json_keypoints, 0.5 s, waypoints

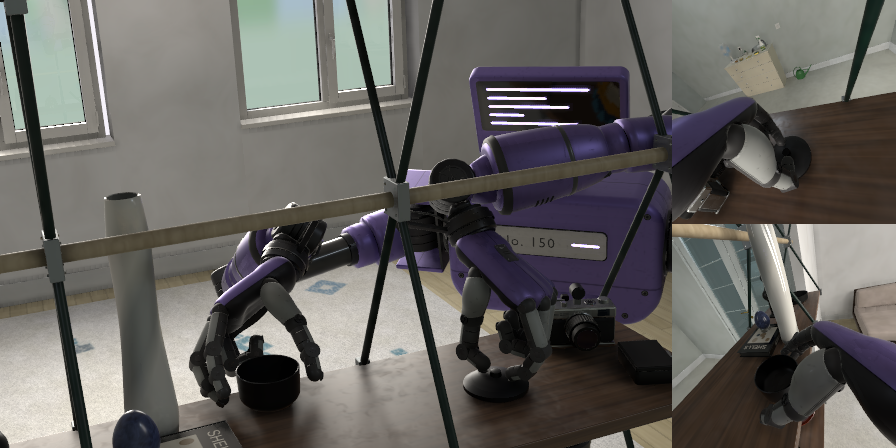R 967 -310 37, 54 54 -64, 70 -71 0, 136, tips 27 0 218, 41 163 220, 11 163 219, -17 70 116, -38 69 104. L 815 50 26, 19 -6 -98, -32 -95 0, 15, tips 29 -53 195, 30 -112 197, 11 -76 130, -17 -70 116, -37 -69 105. Camera 2159 404 742, -86 -41 -30, -41 91 -6
{"right": {"points": [901.6, -374.3, 114.1, 911.8, -254.2, 36.8, 1022.0, -365.0, 37.1], "thumb": [26.7, 0.4, 218.0], "index": [41.3, 162.7, 219.7], "middle": [10.8, 163.1, 219.2], "ring": [-17.1, 70.5, 115.7], "little": [-37.7, 68.6, 104.0]}, "left": {"points": [792.6, 57.4, 143.4, 809.5, 33.7, 25.6, 820.8, 66.8, 25.8], "thumb": [29.5, -52.6, 195.4], "index": [29.6, -111.8, 197.2], "middle": [11.0, -75.8, 129.6], "ring": [-17.3, -70.4, 115.8], "little": [-37.1, -68.6, 104.5]}}

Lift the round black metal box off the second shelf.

{"right": {"points": [904.2, -374.4, 112.1, 914.3, -254.4, 34.8, 1024.4, -365.2, 34.9], "thumb": [26.7, 0.3, 218.0], "index": [41.4, 163.1, 219.7], "middle": [10.8, 162.8, 219.2], "ring": [-17.2, 70.6, 115.2], "little": [-37.3, 68.6, 104.0]}, "left": {"points": [794.0, 58.0, 137.6, 810.1, 33.5, 19.9, 821.7, 67.5, 19.9], "thumb": [29.3, -52.2, 196.2], "index": [28.6, -111.8, 199.2], "middle": [10.9, -76.3, 130.2], "ring": [-17.7, -70.8, 115.2], "little": [-36.6, -68.7, 104.6]}}
